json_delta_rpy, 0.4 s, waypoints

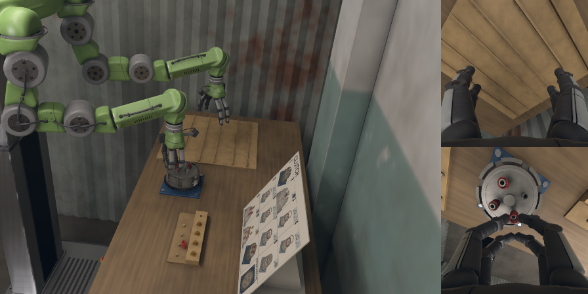R 488 -47 96, -1 0 -100, 49 -87 -1, 11, tips 19 -14 146, 18 13 146, -18 7 143, -18 -7 143. L 593 342 121, 0 0 -100, -71 71 0, 126, tips 18 76 146, 18 -76 146, -18 -71 147, -18 72 147. Base. Camera 716 -1354 975, -4 86 -51, 99 9 8

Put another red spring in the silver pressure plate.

{"right": {"position": {"x": 0.4, "y": -0.1, "z": -9.6}, "rotation": {"roll": 0.0, "pitch": -0.1, "yaw": 0.0}, "grip": 0.00, "thumb": {"thumb_x": 0.0, "thumb_y": 6.3, "thumb_z": -2.1}, "index": {"index_x": 0.0, "index_y": -10.3, "index_z": -3.8}, "middle": {"middle_x": 0.0, "middle_y": -1.9, "middle_z": -0.8}, "ring": {"ring_x": 0.0, "ring_y": 1.9, "ring_z": -0.8}}, "left": {"position": {"x": 0.1, "y": 0.2, "z": 0.0}, "thumb": {"thumb_x": 0.0, "thumb_y": -0.5, "thumb_z": 0.1}, "index": {"index_x": 0.0, "index_y": -0.8, "index_z": -0.6}, "middle": {"middle_x": 0.0, "middle_y": 0.4, "middle_z": 0.1}, "ring": {"ring_x": 0.0, "ring_y": 0.3, "ring_z": 0.1}}}
